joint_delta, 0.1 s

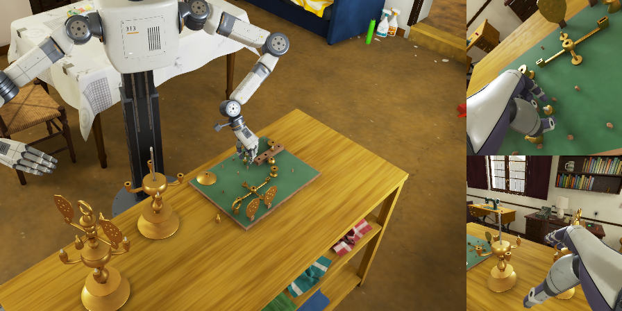R joints 31 63 -13 69 129 -77 -40, 550 -425 1178, 2 69 -72, 79 44 44, 96, tips 15 -12 123, 21 106 124, 4 106 125, -13 107 122, -28 104 102. L joints 52 62 -101 115 11 -69 113, 434 310 867, 0 -1 -100, -87 -49 0, 17, tips 15 -25 125, 15 -70 126, 6 -44 74, -10 -40 66, -22 -39 59. Torso joints 844. Base. Camera 1721 -324 2156, -68 31 -66, 38 93 4

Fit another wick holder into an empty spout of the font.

L493494500489493505505499t500500500i500500500m500500499r500500499l500500500 B500500500
